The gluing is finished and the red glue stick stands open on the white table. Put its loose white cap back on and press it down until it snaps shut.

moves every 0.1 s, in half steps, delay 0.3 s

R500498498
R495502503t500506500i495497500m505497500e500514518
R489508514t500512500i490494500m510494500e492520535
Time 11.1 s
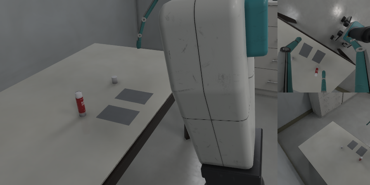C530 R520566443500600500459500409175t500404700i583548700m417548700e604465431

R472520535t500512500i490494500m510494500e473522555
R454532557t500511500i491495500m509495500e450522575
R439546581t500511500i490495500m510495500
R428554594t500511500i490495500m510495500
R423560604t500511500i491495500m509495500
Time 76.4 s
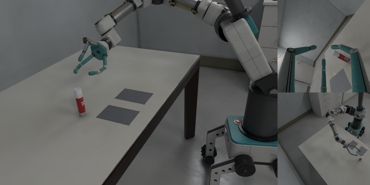C530 R438595469470509405500600509060t500463699i532518699m468518700e522544588

done
